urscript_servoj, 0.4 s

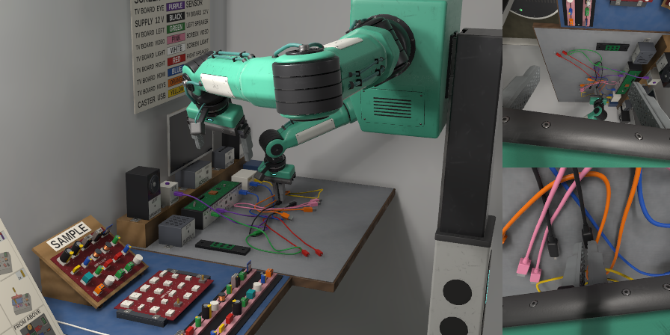R joints 28 49 -59 87 37 -82 132, 494 -434 28, -3 -34 -94, 100 -7 -1, 5. L joints 59 91 -66 134 108 -63 -60, 377 306 389, 3 -51 -86, 99 -10 10, 110. Torso joints 849. Base. Camera -227 1705 803, 34 -89 -29, -93 -36 1
servoj([0.4882, 0.8617, -1.0356, 1.5266, 0.6537, -1.4290, 2.3068]) # right
rq_move(243) # right
servoj([1.0214, 1.5828, -1.1514, 2.3380, 1.8801, -1.0943, -1.0521]) # left
rq_move(0) # left
set_torso([0.849])
set_base([0.000, 0.000, 0.0000])

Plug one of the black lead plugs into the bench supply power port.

rq_move(237) # right
